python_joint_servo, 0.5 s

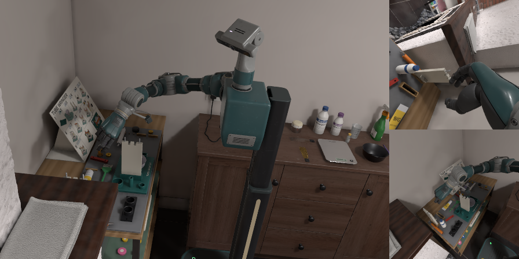R joints 69 30 -72 106 59 -54 -25, 562 79 303, 54 3 -84, 2 100 5, 33, tips 15 23 125, 24 71 125, 6 71 125, -10 40 66, -22 39 59. Torso joints 775. Base. Camera 231 1333 1194, -1 -85 -52, -99 -5 10
arm.servo_j([1.203, 0.530, -1.251, 1.852, 1.022, -0.944, -0.429])
arm.gripper.move(0.033)
arm.move_thumb(0.015, 0.023, 0.125)
arm.move_index(0.024, 0.071, 0.125)
arm.move_middle(0.006, 0.071, 0.125)
arm.move_ring(-0.010, 0.040, 0.066)
arm.move_little(-0.022, 0.039, 0.059)
torso.move(0.775)
base.move(0.000, 0.000, 0.000)

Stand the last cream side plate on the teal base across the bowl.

arm.servo_j([1.252, 0.182, -1.297, 1.397, 1.065, -0.889, -0.603])
arm.move_middle(0.007, 0.071, 0.125)
arm.move_little(-0.021, 0.039, 0.059)
